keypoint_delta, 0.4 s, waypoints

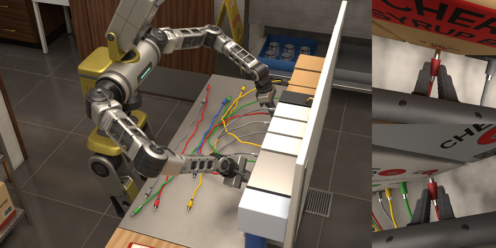R 187 1240 1246, 59 72 35, -28 60 -75, 14. L 329 1223 1619, 33 94 -12, -35 0 -94, 14. Base. Camera 1297, -2 62 79, 100 4 0

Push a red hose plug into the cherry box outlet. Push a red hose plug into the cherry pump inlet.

R508500497494509490501492511 L508500499503500510494501484
